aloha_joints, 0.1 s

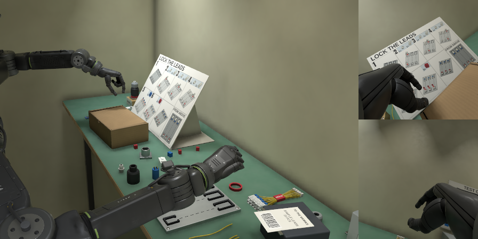R joints 25 70 -20 91 -40 7 134, 625 -415 168, 76 41 -51, 60 -14 79, 13, tips 13 21 104, 13 58 105, 5 36 62, -8 34 55, -18 33 50. L joints 98 76 -93 102 90 -38 20, 579 319 147, 24 -30 -92, -94 16 -30, 11, tips 13 -23 105, 13 -55 106, 6 -37 63, -8 -34 56, -18 -32 50. Torso joints 584. Base. Camera 130 -1075 593, 43 83 -36, 89 -45 3
[1.712, 1.325, -1.629, 1.778, 1.572, -0.662, 0.354, 0.13, 0.013, -0.023, 0.105, 0.013, -0.055, 0.106, 0.006, -0.037, 0.063, -0.008, -0.034, 0.056, -0.018, -0.032, 0.050, 0.438, 1.224, -0.345, 1.589, -0.702, 0.118, 2.330, 0.17, 0.013, 0.021, 0.104, 0.013, 0.058, 0.105, 0.005, 0.036, 0.062, -0.008, 0.034, 0.055, -0.018, 0.033, 0.050, 0.584, 0.000, 0.000, 0.000]

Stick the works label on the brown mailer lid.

[1.712, 1.324, -1.629, 1.777, 1.571, -0.662, 0.355, 0.13, 0.013, -0.023, 0.105, 0.013, -0.055, 0.106, 0.005, -0.037, 0.062, -0.008, -0.034, 0.056, -0.018, -0.032, 0.050, 0.291, 1.202, -0.083, 1.443, -0.637, 0.342, 2.224, 0.13, 0.013, 0.020, 0.104, 0.013, 0.059, 0.105, 0.005, 0.036, 0.063, -0.008, 0.034, 0.056, -0.018, 0.034, 0.050, 0.584, 0.000, 0.000, 0.000]
